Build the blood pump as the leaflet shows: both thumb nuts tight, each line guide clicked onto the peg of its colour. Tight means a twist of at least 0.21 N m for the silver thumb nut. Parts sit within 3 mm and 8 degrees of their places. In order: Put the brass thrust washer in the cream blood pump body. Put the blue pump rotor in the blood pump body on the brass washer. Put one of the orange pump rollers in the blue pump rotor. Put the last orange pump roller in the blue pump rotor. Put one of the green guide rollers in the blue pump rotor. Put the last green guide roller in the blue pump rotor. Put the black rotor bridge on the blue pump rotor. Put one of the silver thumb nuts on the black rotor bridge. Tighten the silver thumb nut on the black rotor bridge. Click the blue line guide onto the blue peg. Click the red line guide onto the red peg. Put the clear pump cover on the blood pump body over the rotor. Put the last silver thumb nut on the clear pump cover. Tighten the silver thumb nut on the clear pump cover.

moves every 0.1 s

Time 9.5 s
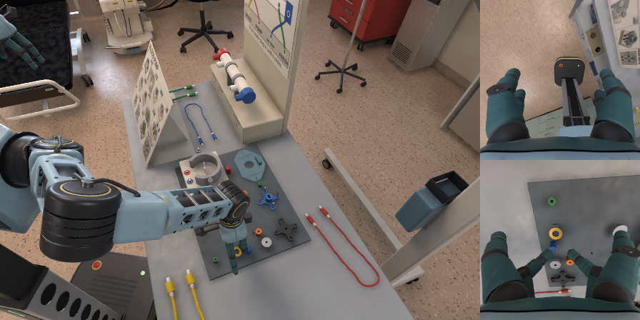C551 R492693326500600500468500595112t519418623i519583623m481520631r481480631e443590291 L324625445500600500599500484112t519566631i519434631m481434631r481566631e260602418

R494517490
R496511495
hold
hold
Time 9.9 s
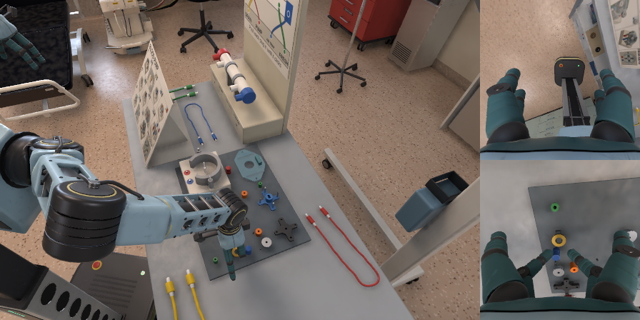C551 R491697324500600500469500595112t519418623i519583623m481520631r481480631e444591291 L324625445500600500599500484112t519566631i519434631m481434631r481566631e260602418

hold
hold
R499504498
R498509497
R498514497
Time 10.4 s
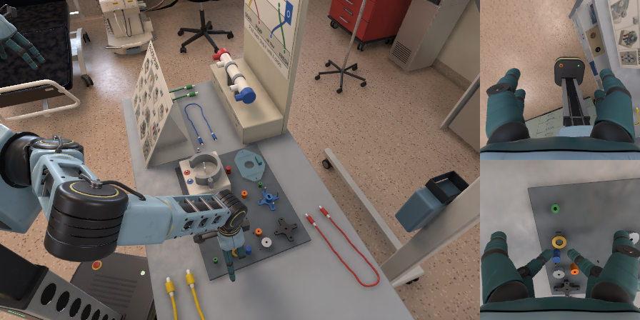C551 R490698324500600500469500595112t519418623i519583623m481520631r481480631e444592291 L324625445500600500599500484112t519566631i519434631m481434631r481566631e260602418

R498516497500501499500e506508501
R499516498
R499514498
R499511499500500500500
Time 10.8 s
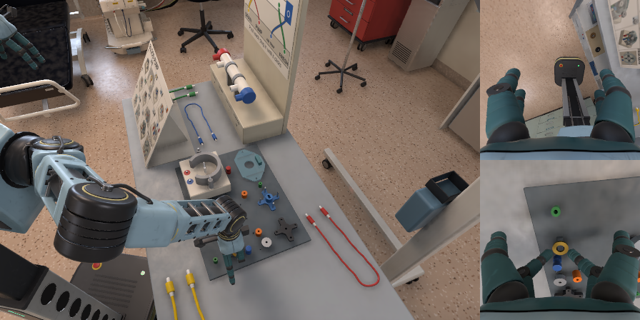C551 R490704323500600500470500595112t519418623i519583623m481520631r481480631e446594292 L324625445500600500599500484112t519566631i519434631m481434631r481566631e260602418

R499508499
hold
R499502499
hold
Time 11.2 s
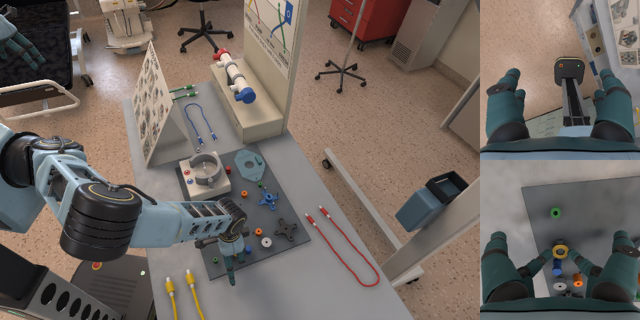C551 R490705323500600500470500595112t519418623i519583623m481520631r481480631e448595292 L324625445500600500599500484112t519566631i519434631m481434631r481566631e260602418

hold
hold
hold
Rm500493500r500507500
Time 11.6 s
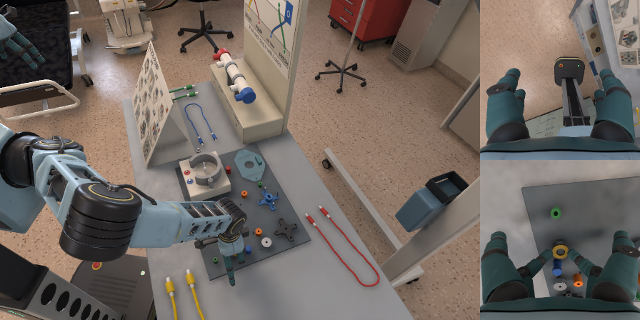C551 R490705323500600500470500595112t519418623i519583623m481520631r481480631e448595292 L324625445500600500599500484112t519566631i519434631m481434631r481566631e260602418

Rm500487496r500513496
Rm500487496r500513496
Rm500487495r500513495
Rm500487495r500513495
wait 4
R499493500
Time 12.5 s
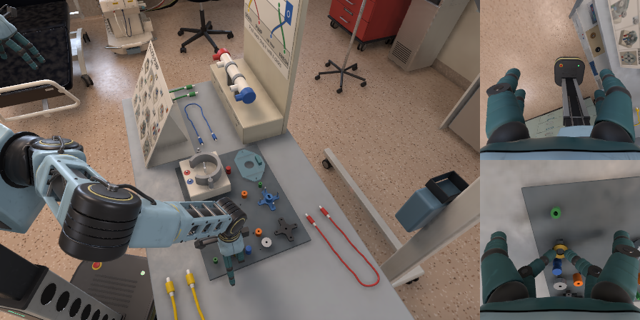C551 R490705323500600500470500595112t519418623i519583623m481514630r481486630e447595292 L324625445500600500599500484112t519566631i519434631m481434631r481566631e260602418

R498485501500499500500
R495477509500493500500
R491472520500486500500
R487468534500478500500e493490500
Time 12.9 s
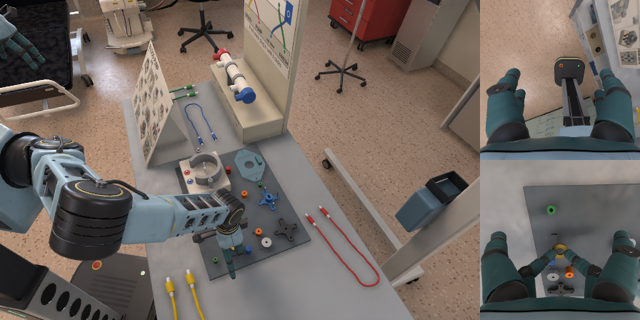C551 R489698327500600500462500592112t519418623i519583623m481514630r481486630e445592292 L324625445500600500599500484112t519566631i519434631m481434631r481566631e260602418

R483466545500471500500e496492502
R481464553500465500500e499495503
R479462557500461500500
R477464561501459500500
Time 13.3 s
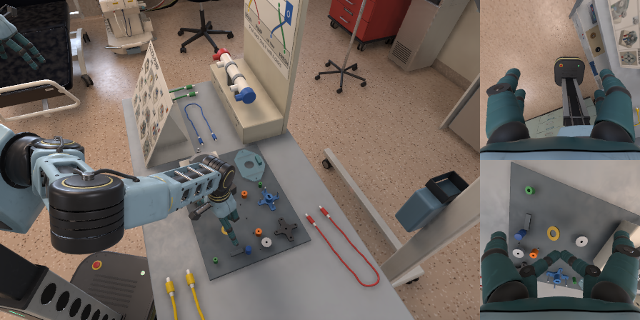C551 R483687344501600499430501572112t519418623i519583623m481506628r481494628e445590293 L324625445500600500599500484112t519566631i519434631m481434631r481566631e260602418

R476467563501458501500
R476473564501457501500
R479480555501463501500
R486488535501476500500
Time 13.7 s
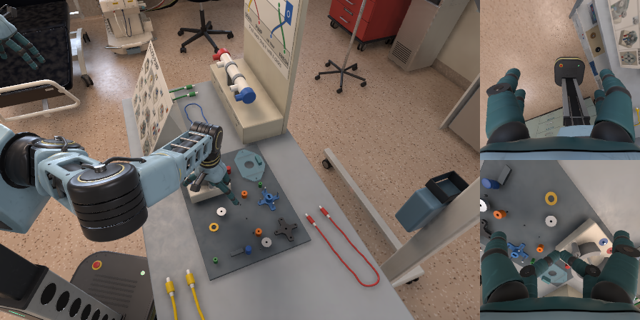C551 R477679363500600499406501535112t519418623i519583623m481506628r481494628e450591298 L324625445500600500599500484112t519566631i519434631m481434631r481566631e260602418

R493494517501488500500
hold
hold
hold
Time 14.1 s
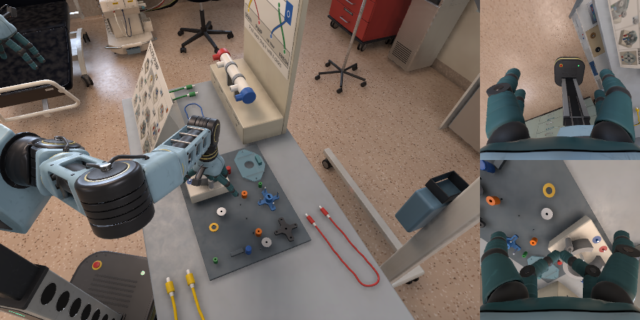C551 R476678366500600500404500529112t519418623i519583623m481506628r481494628e452592300 L324625445500600500599500484112t519566631i519434631m481434631r481566631e260602418

hold
Rm500512503r500488503
hold
Rm500512503r500488503
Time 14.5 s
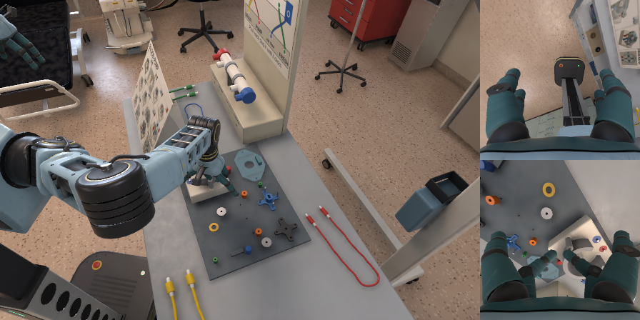C551 R476678366500600500404500529112t519418623i519583623m481515630r481485630e452592300 L324625445500600500599500484112t519566631i519434631m481434631r481566631e260602418

hold
hold
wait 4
R498498495500501500500
R498499489500503500500
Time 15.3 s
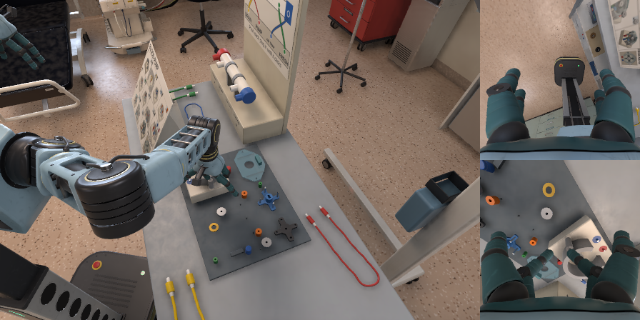C551 R476678366500600500404500529112t519418623i519583623m481519631r481481631e452592300 L324625445500600500599500484112t519566631i519434631m481434631r481566631e260602418

R498506481500506500500
R497514473500508500500
R496523465500511500500
R496528460500513500500
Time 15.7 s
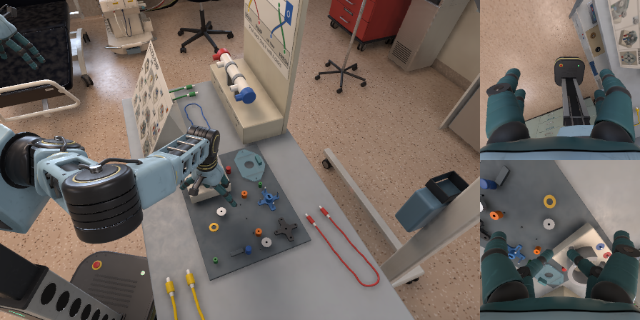C551 R475682358500600500407500537112t519418623i519583623m481519631r481481631e448590297 L324625445500600500599500484112t519566631i519434631m481434631r481566631e260602418

R496529460500513500500
R496527462500512500500e491498493
R497524468499510500500e494500493
R497521473499508500500
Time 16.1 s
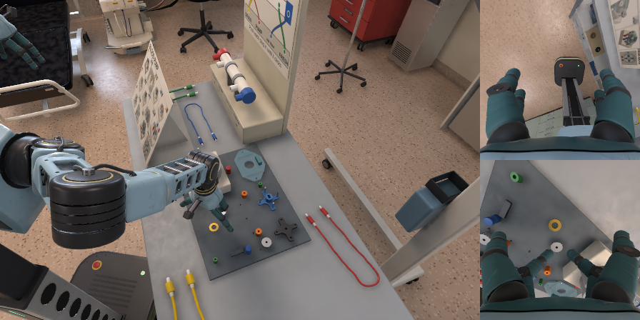C551 R474691347500600500413500549112t519418623i519583623m481519631r481481631e445589294 L324625445500600500599500484112t519566631i519434631m481434631r481566631e260602418

R498518481
R498515488500504500500
hold
hold
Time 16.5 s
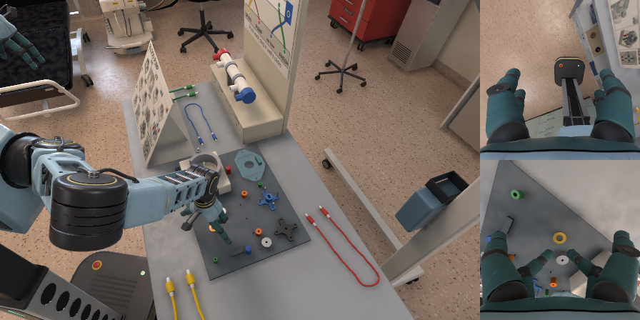C551 R474696342500600500415500553112t519418623i519583623m481519631r481481631e445589294 L324625445500600500599500484112t519566631i519434631m481434631r481566631e260602418

R499501499
hold
R499500499
hold
R499500499
R498505499
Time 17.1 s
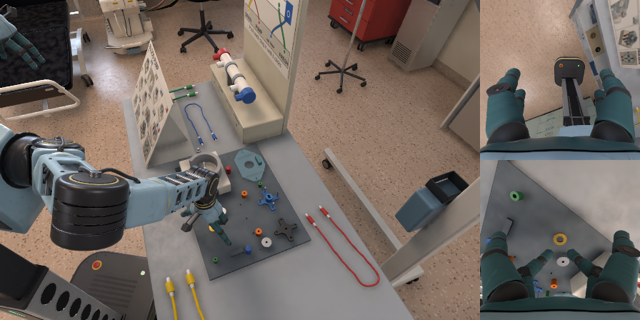C551 R474697342500600500416500554112t519418623i519583623m481519631r481481631e445589294 L324625445500600500599500484112t519566631i519434631m481434631r481566631e260602418

R498511499
R498517499
R499520499
R499520499
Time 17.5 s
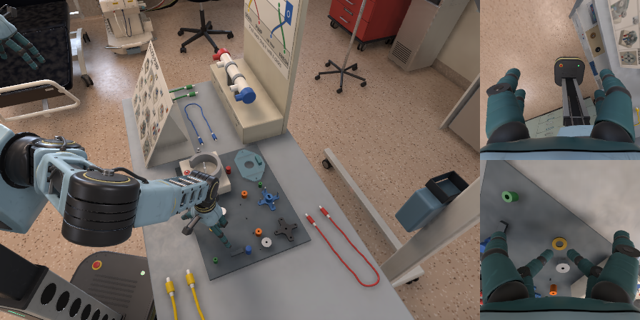C551 R474702342500600500416500554112t519418623i519583623m481519631r481481631e448591296 L324625445500600500599500484112t519566631i519434631m481434631r481566631e260602418

R499517499
R499514499500499499500
R499510499
hold
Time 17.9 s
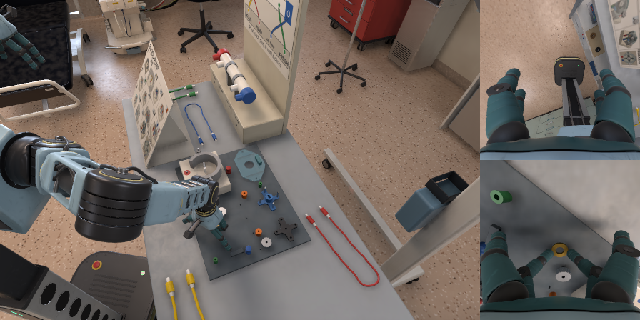C551 R474707342500600500415500553112t519418623i519583623m481519631r481481631e451593298 L324625445500600500599500484112t519566631i519434631m481434631r481566631e260602418

hold
hold
R499500499
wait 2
Rm500490498r500510498
Rm500487495r500513495
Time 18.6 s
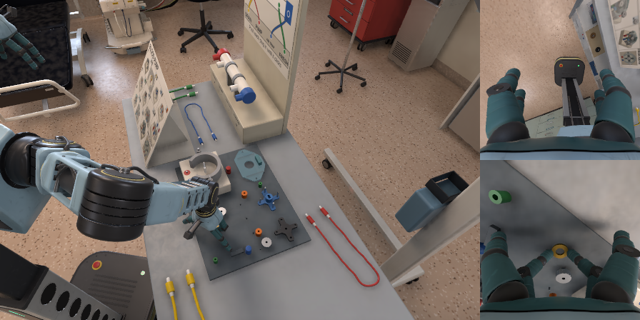C551 R474707342500600500415500553112t519418623i519583623m481518631r481482631e452593298 L324625445500600500599500484112t519566631i519434631m481434631r481566631e260602418

Rm500487495r500513495
Rm500487495r500513495
Rr500513495
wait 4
R499491499
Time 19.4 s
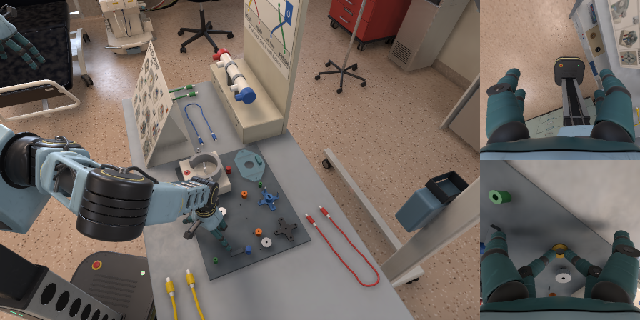C551 R474707342500600500415500553112t519418623i519583623m481514630r481486630e452593298 L324625445500600500599500484112t519566631i519434631m481434631r481566631e260602418

R499482500
R499468503500499500500e484490488
R499458508500496500500e481488487
R499449520500491500500e484491490
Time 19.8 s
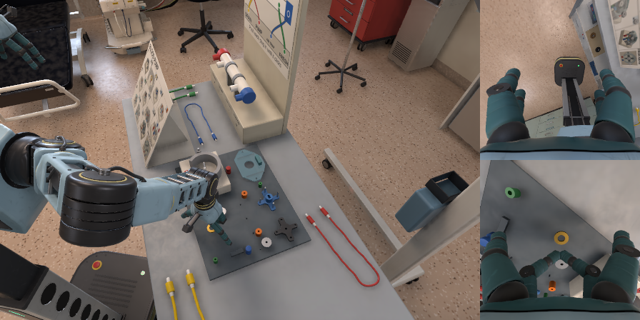C551 R474697343501600500414501551112t519418623i519583623m481506627r481494627e447590295 L324625445500600500599500484112t519566631i519434631m481434631r481566631e260602418

R499446532500485500500
R499459529500486501500
R499476519
hold
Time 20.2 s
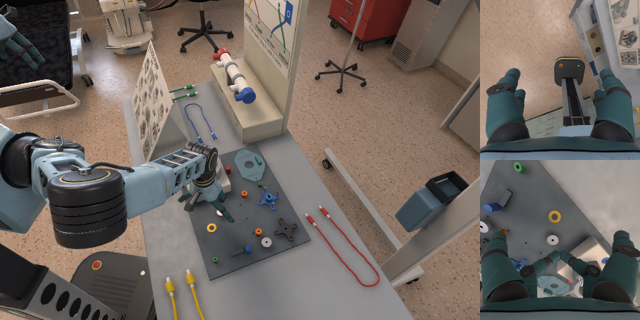C551 R474685351500600499408500540112t519418623i519583623m481506627r481494627e445589294 L324625445500600500599500484112t519566631i519434631m481434631r481566631e260603418

hold
hold
hold
Rm500501502r500499502
Rm500512504r500487504
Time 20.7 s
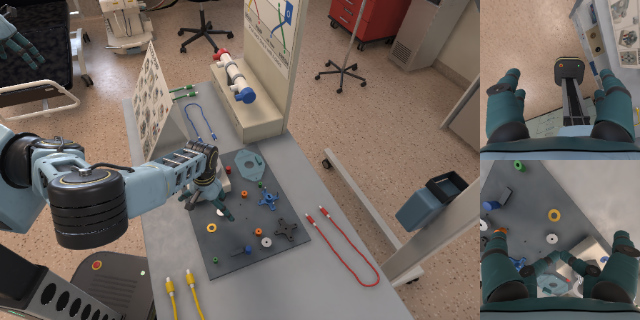C551 R474685352500600500408500539112t519418623i519583623m481507628r481493627e445589294 L324625445500600500599500484112t519566631i519434631m481434631r481566631e260602418

hold
Rm500510502
Rm500506501
hold
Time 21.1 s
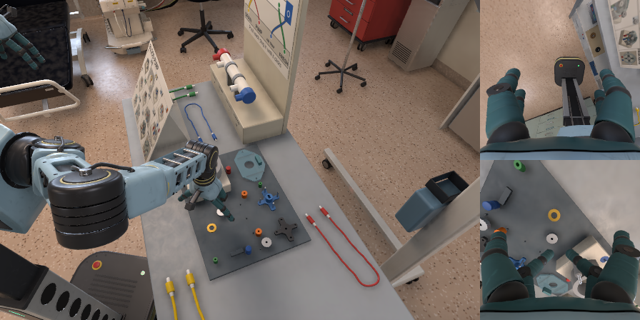C551 R474685352500600500408500539112t519418623i519583623m481518631r481481631e445589294 L324625445500600500599500484112t519566631i519434631m481434631r481566631e260603418

hold
Rr500499500
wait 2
R498500494
R498502489
R497510482
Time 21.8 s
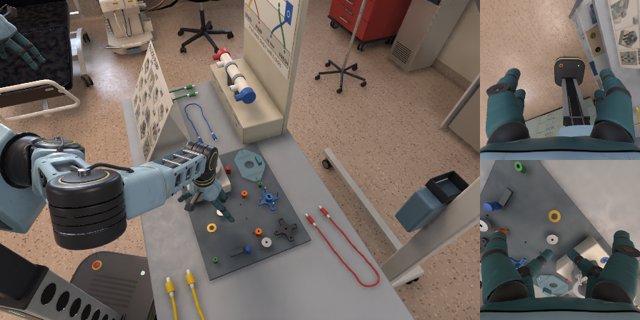C551 R474685351500600500408500539112t519418623i519583623m481519631r481480631e444588294 L324625445500600500599500484112t519566631i519434631m481434631r481566631e260603418

R497518476500499500500
R497523475
R497523476
R497521482
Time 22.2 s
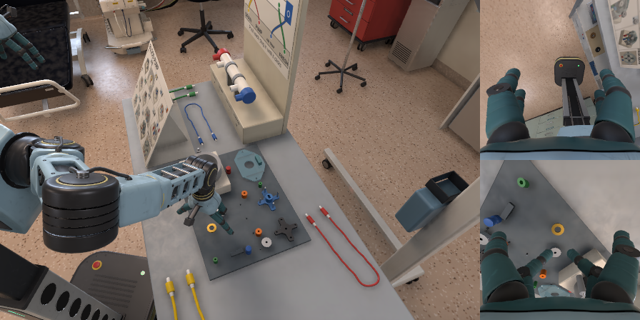C551 R473692344499600500408499538112t519418623i519583623m481519631r481480631e443588293 L324625445500600500599500484112t519566631i519434631m481434631r481566631e260603418

R498518488
R498512494500500499500
hold
hold
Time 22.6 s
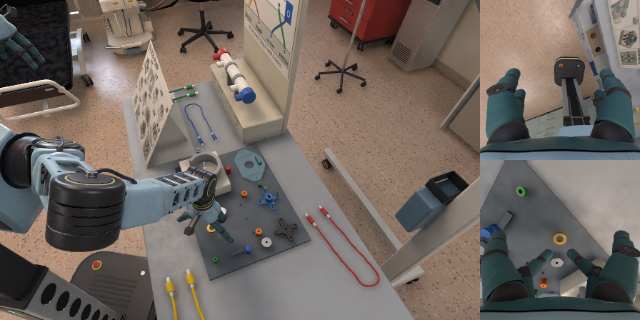C551 R473697341500600500408500538112t519418623i519583623m481519631r481480631e444589293 L324625445500600500599500484112t519566631i519434631m481434631r481566631e260603418

hold
hold
R499505499
R499511498e507507503
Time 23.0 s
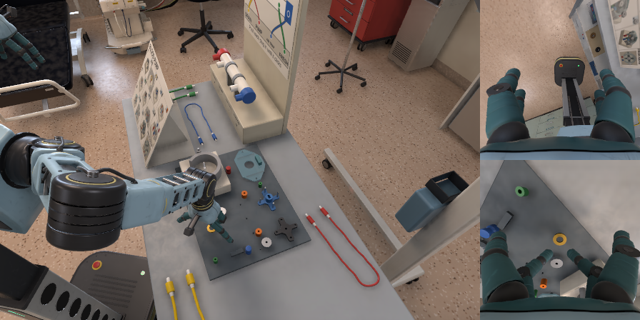C551 R473698341500600500408500538112t519418623i519583623m481519631r481480631e445589293 L324625445500600500599500484112t519566631i519434631m481434631r481566631e260603418

R499518498e510510504
R500520499
R500520499
R499517499
